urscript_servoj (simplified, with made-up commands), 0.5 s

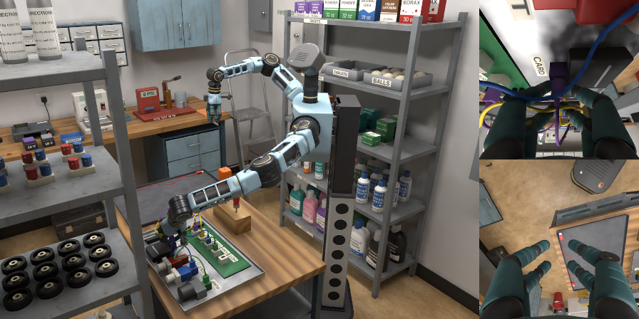R joints 136 32 -129 87 -53 78 103, 520 -181 290, 8 4 -100, -44 90 0, 26, tips 18 -21 131, 19 21 131, -19 21 131, -19 -21 131. L joints 73 66 -90 46 -47 64 7, 551 508 61, 38 -43 -82, 76 65 1, 9, tips 17 11 129, 19 -14 130, -19 -4 131, -19 5 130. Torso joints 737. Base. Camera 109 1639 884, 14 -90 -40, -99 -14 -2
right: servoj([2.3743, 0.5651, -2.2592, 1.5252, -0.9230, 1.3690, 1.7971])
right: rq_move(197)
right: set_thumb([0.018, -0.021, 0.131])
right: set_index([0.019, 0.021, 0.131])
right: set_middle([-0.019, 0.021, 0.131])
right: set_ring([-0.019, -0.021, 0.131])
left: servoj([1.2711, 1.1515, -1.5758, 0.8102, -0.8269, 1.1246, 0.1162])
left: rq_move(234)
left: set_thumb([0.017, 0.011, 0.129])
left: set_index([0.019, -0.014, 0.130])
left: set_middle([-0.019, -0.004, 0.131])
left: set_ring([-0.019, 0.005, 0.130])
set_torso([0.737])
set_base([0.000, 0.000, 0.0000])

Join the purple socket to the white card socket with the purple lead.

right: servoj([2.3723, 0.5617, -2.2583, 1.5204, -0.9215, 1.3708, 1.7960])
left: servoj([1.2557, 1.1360, -1.5742, 0.7875, -0.8163, 1.1221, 0.1008])
left: rq_move(255)
left: set_thumb([0.018, -0.023, 0.105])
left: set_index([0.019, 0.034, 0.086])
left: set_middle([-0.019, 0.041, 0.080])
left: set_ring([-0.019, -0.039, 0.082])
set_base([0.000, 0.000, -0.0004])
